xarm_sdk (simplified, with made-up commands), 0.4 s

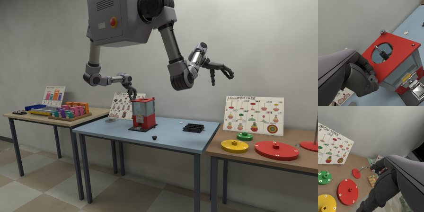R 479 -354 434, 5 -38 -92, 70 -64 30, 96, tips 15 -12 123, 26 105 124, 5 106 125, -16 106 122, -40 102 103. L 463 427 271, 1 8 -100, -100 -5 -1, 16, tips 16 -29 125, 22 -61 125, 5 -60 125, -12 -43 56, -28 -40 51. Base. Camera -694 -764 524, 77 60 -20, 61 -79 -4
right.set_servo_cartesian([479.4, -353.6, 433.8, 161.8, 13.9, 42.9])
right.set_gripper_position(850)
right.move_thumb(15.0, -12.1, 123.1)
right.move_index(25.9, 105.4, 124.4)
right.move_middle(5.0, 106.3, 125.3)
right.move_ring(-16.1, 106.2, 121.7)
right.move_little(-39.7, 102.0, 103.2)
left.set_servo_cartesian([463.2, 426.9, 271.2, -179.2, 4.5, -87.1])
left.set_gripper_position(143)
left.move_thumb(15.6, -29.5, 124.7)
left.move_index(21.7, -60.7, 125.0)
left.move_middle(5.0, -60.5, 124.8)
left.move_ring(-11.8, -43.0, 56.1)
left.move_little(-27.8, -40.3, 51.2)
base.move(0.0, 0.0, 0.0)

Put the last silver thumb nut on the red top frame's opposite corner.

right.set_servo_cartesian([479.8, -353.7, 434.2, 161.7, 13.9, 42.9])
right.move_thumb(15.0, -12.0, 123.1)
left.set_servo_cartesian([461.9, 428.5, 270.2, -179.2, 3.8, -138.7])
left.set_gripper_position(11)
left.move_thumb(14.8, -46.7, 119.6)
left.move_index(21.7, -55.1, 123.3)
left.move_middle(5.0, -49.6, 119.8)
left.move_ring(-11.7, -43.1, 56.1)
left.move_little(-27.6, -40.4, 51.2)
base.move(0.0, 0.1, 0.0)
